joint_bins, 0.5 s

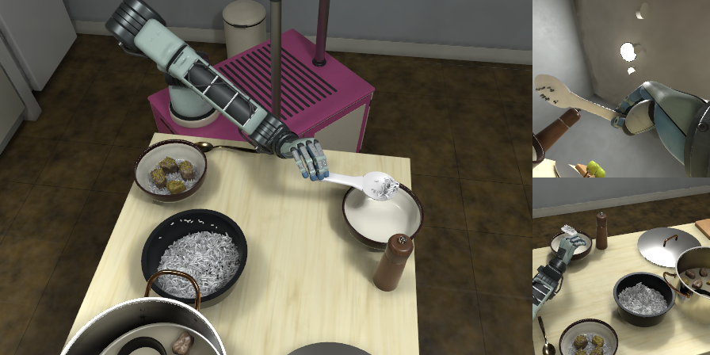R joints -39 36 61 106 -3 -61 -40, 347 702 171, 21 95 -22, -10 24 97, 0, tips 13 32 104, 17 45 105, 5 44 105, -11 41 102, -23 42 92. Camera 777 1105 913, -36 -50 -79, -80 60 -2

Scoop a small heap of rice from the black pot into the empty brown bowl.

128 128 128 128 128 128 128 0 127 128 129 128 128 128 128 130 129 128 128 128 128 128 128
